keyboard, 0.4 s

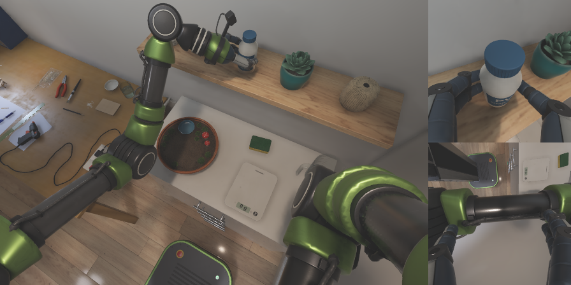R 70 281 -116, 0 100 0, 47 0 88, 126, tips 0 -75 146, 12 74 147, -12 74 147. L 68 452 493, 69 58 43, 53 0 -85, 47, tips 0 32 145, 12 -31 147, -12 -32 147. Camera 981, -5 90 43, 100 5 0

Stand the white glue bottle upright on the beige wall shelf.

L> z22 thumb 0 17 0 index 0 -16 0 middle 0 -15 0
